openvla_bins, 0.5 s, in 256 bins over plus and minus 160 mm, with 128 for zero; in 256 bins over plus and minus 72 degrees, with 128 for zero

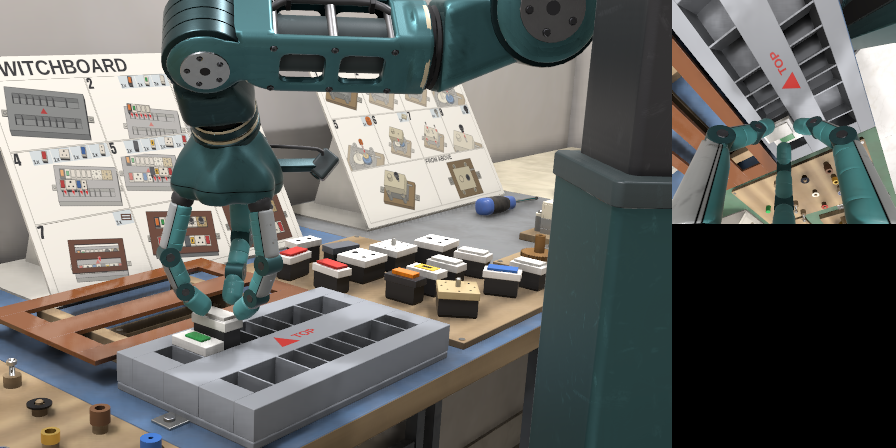R -100 66 846, -4 97 24, -16 23 -96, 27, tips 0 -22 152, 19 11 153, -18 11 152. Base. Camera 340, 4 -97 -23

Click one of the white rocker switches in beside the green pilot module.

124 126 131 128 128 128 14 128 135 128 121 124 128 134 124 128 128 128 128
